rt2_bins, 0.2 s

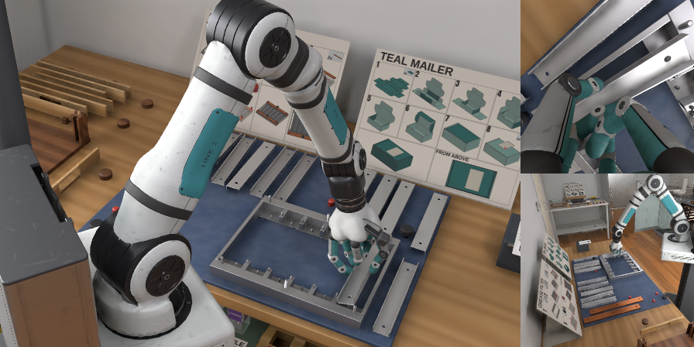R 542 44 855, 16 -23 -96, -54 79 -28, 35, tips 0 -22 148, -20 7 92, 15 23 148, -15 23 148, 14 4 120. Base. Camera -183 -720 1833, 42 69 -59, 87 -50 4

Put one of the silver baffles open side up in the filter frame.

0 128 128 121 128 128 128 223 128 128 128 128 128 128 128 128 128 128 128 128 128 128 128 128 128 128
